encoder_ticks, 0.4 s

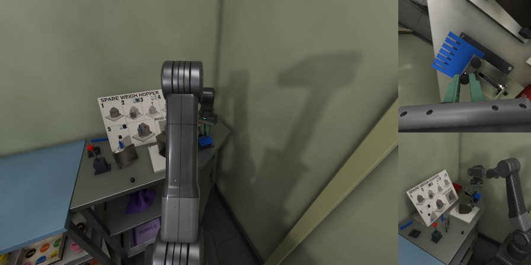R joints 14 43 67 0 70 27, 606 -209 81, 0 0 -100, 66 75 0, 17. Torso joints 423. Base. Camera -83 -19 601, 79 -17 -59, -21 -98 0
2212,2536,2807,2047,2845,2355,17,423,0,0,2048

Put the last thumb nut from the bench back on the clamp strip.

2214,2538,2806,2052,2846,2987,10,423,0,0,2048
